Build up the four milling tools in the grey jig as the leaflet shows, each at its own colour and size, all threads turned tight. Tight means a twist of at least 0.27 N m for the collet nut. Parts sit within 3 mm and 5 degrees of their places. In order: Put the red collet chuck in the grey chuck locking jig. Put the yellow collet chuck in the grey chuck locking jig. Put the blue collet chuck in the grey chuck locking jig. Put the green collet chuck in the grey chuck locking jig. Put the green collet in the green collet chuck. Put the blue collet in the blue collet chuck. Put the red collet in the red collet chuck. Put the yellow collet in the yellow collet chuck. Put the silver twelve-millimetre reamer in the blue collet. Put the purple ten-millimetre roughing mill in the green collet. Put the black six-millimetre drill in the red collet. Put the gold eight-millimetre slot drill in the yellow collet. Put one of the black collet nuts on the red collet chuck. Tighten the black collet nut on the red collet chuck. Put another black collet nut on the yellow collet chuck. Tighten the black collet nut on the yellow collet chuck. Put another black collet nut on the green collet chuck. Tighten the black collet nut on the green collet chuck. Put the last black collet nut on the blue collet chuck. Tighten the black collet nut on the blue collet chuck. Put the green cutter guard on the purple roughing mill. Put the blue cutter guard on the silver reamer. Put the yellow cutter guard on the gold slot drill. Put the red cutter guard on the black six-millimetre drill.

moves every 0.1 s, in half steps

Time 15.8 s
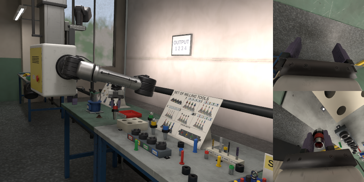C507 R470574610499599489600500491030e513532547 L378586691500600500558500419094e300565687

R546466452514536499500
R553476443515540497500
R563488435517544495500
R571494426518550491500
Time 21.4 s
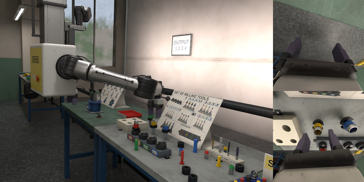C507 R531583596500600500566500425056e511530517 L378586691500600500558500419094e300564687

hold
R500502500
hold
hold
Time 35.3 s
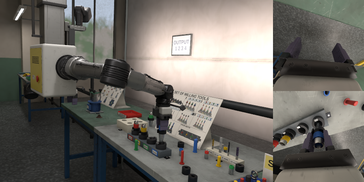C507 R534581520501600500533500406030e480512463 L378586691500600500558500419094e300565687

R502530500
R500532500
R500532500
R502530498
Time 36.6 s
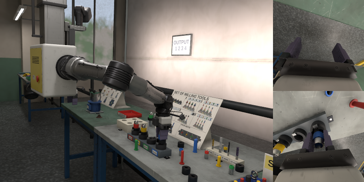C507 R534592520501600500533500406030e482514465 L378587691500600500558500419094e300565687

R500454500
R502444500
R502448500
R500458500
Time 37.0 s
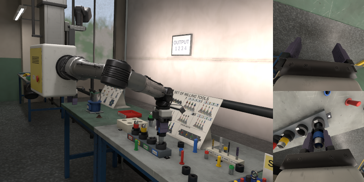C507 R534582520501600500533500406030e480512463 L378586691500600500558500419094e300565687

R500468500
R500480500
R502488500
R502492498
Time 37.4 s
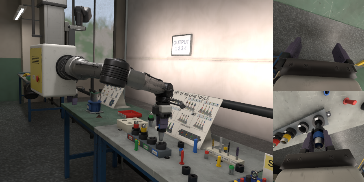C507 R533578520501600500533500406030e479511462 L378586691500600500558500419094e300565687

hold
hold
hold
R502506500
R504516501
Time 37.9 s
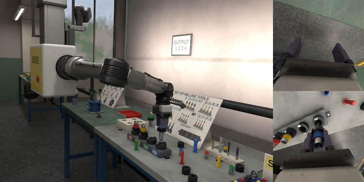C507 R534578520501600500533500406030e479511463 L378586691500600500558500419094e300565687

R502524500
R502528500
R500530500
R500532500
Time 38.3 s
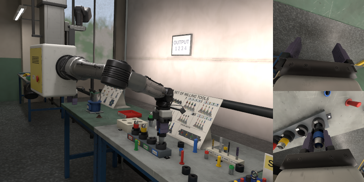C507 R534585520501600500533500406030e481513464 L378586691500600500558500419094e300565687

R500532498
R502530498
R500526500
R500520500
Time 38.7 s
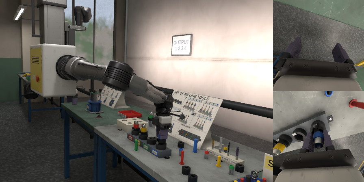C507 R534592520501600500533500406030e482514465 L378586691500600500558500419094e300565687

R500512500
R498514500
hold
hold
R494504497
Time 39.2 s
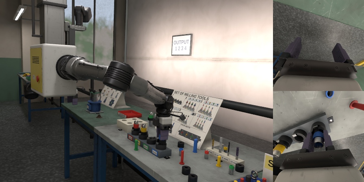C507 R535593520501600500533500406030e483515465 L378587690500600500558500419094e300565687

R494492497
R494472497
R496452497
R498444498
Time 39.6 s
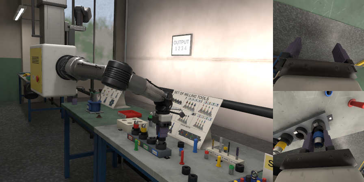C507 R534588520501600500533500406030e481513464 L378586691500600500558500419094e300565687

R500448500
R500460500
R500468502
R500478500
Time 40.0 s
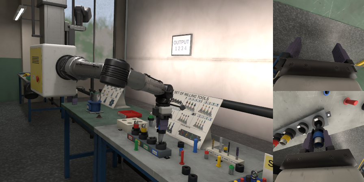C507 R533579520501600500533500406030e480511463 L378586691500600500558500419094e300565687

R502486498
hold
hold
hold
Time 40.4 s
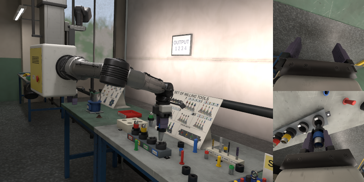C507 R534578520501600500533500406030e479511462 L378586691500600500558500419094e300565687

R502504500501498494500
R504512501504496491500
R502522498503496493500
R502528498
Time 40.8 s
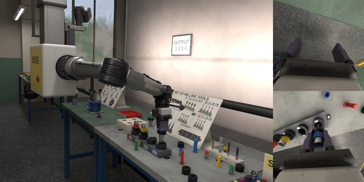C507 R534582520506600502535500406030e479511462 L378586691500600500558500419094e300565687

R502532500
R500532500
R500532500
R500530500
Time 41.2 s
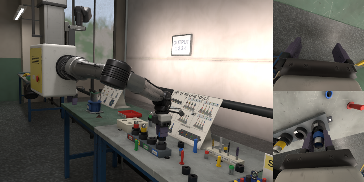C507 R534590520506600502535500406030e480512463 L378586691500600500558500419094e300565687

R500526500
R500520500
R500514498
R498514498
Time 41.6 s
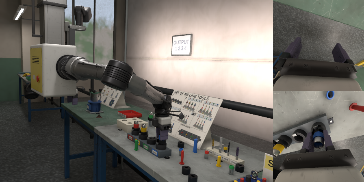C507 R535593520506600503535500406030e481514464 L378586691500600500558500419094e300565687

R496514497
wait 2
R494504497
R494492497498500502500
R494472497497502504500
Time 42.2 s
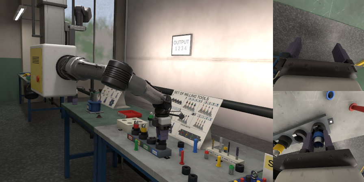C507 R535592520506600502535500406030e481514464 L378587691500600500558500419094e300565687

R494452497497502506500
R498444498497502507500
R498448500497502506500
R500460500499502504500
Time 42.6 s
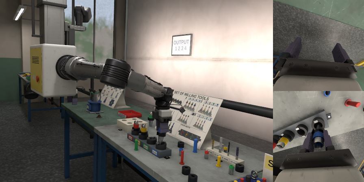C507 R534582520502600500534499406030e480512463 L378586691500600500558500419094e300565687

R500470500500502502500
R502478500
R502484500
hold
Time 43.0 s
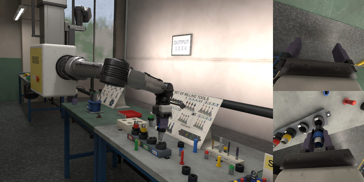C507 R534578520501600500533500406030e479511462 L378586691500600500558500419094e300565687

R500496498500500502500
hold
hold
R502500500501504492500
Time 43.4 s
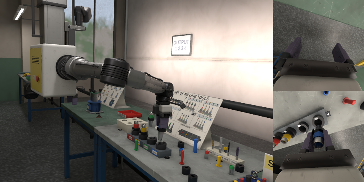C507 R534578520500600500533500406030e479511463 L378586691500600500558500419094e300565687

R502500500504506489500
R500500500504506489500
R500500500504506491500
R502506500
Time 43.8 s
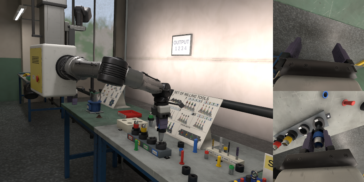C507 R534579520508600502528500404030e477509461 L378586691500600500558500419094e300565687

R502514500500500498500
R502522500
R500528498
R500530498
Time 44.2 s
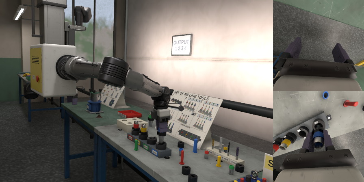C507 R534584520509600502528500404030e478510462 L378586691500600500558500419094e300565687

R500530500
R500530500
R500530500
R500524500
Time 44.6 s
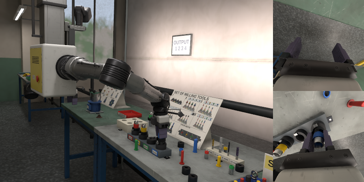C507 R534591520509600502528500404030e480512463 L378586691500600500558500419094e300565687

R502518500
R500514498
R498516498
hold
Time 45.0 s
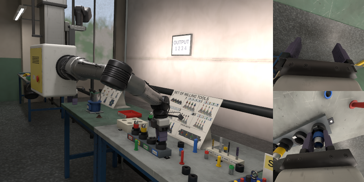C507 R534594520510599503529500404030e481513464 L378586691500600500558500419094e300565687

hold
R498506498500500502516
L500500500
hold
hold
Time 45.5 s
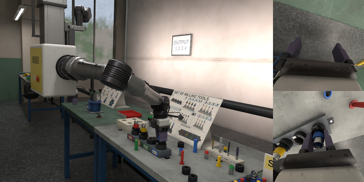C507 R534594520509600503528500404037e481513464 L378587691500600500558500419094e300565687

hold
hold
hold
hold
R500486500
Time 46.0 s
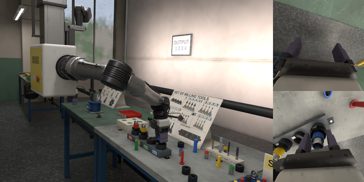C507 R534595520509600503529500404046e481513464 L378586691500600500558500419094e300565687

R500468500
R500448500
R500438502500500500510
R500444512
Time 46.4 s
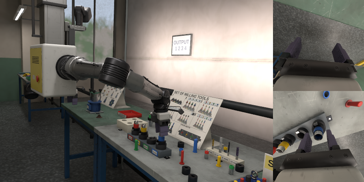C507 R534585520509600503529500404046e479511462 L378586691500600500558500419094e300565687

R500456533
R498470567
R498480597500500502500
R498490620
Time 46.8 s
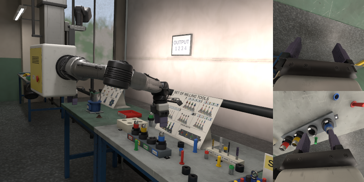C507 R534578533509600503529500404056e484514466 L378587690500600500558500419094e300565687

R496496631498500502500
R495500635497500504500
R495500635499500504500e567544598
R495500635499500504500e562536605
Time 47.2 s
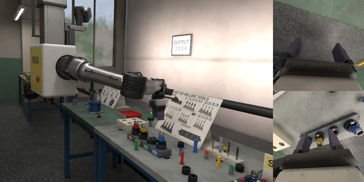C507 R533577562506600501528500404056e499525485 L378587691500600500558500419094e300565687

R497500634
R495502635499500504500
R495500635
R495500633499500504500
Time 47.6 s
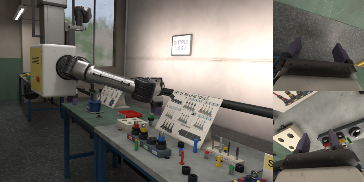C507 R532577591504600501528499404056e510532511 L378586691500600500558500419094e300565687

R495500633
R495500633500500502500e512506630
R496502629502500502500e504500629
R496504619502500502500e496498619
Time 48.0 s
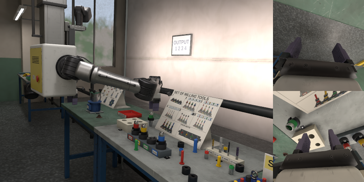C507 R531577619501600500528500404056e513534540 L378586691500600500558500419094e300565687

R497508605
R498512585500500500500
R498518565
R499522538
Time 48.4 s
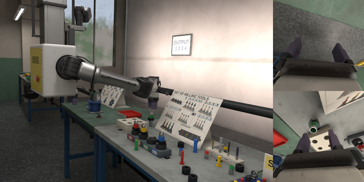C507 R530580638500600499528500404056e510535560 L378586691500600500558500419094e300565687

R501524518
R501520506
R500512502
hold
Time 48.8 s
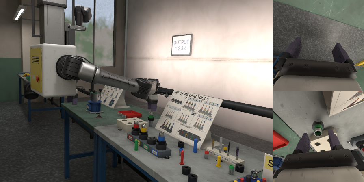C507 R530584641500600500528500404056e508537563 L378587691500600500558500419094e300565687

hold
hold
R498508500
R496518501
R495532503
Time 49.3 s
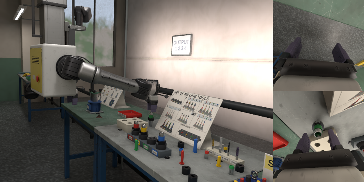C507 R530586641500600500528500404056e508538562 L378587691500600500558500419094e300565687

R497542504
R500542502
R500536500
R500524500
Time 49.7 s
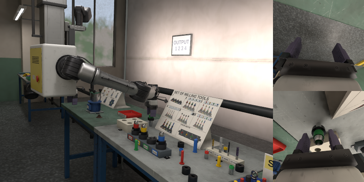C507 R530594642500600500528500404056e506542564 L378586691500600500558500419094e300565687

R498514500
R500506500
hold
hold
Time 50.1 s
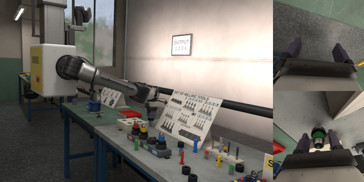C507 R529596642500600500528500404056e506543564 L378586691500600500558500419094e300565687

R500500500500500500465
hold
hold
hold
hold
